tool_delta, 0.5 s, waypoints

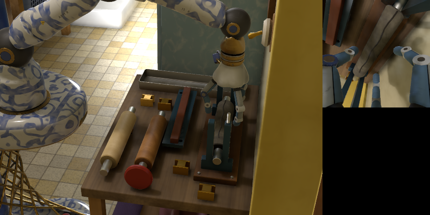R 176 723 1092, 0 100 0, 98 0 -20, 85, tips 0 -51 147, 43 25 147, -44 25 147. Base. Camera 840, 0 55 84, 100 0 0

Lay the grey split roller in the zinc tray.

R499500555500501500501t500500500i500500500m500500500
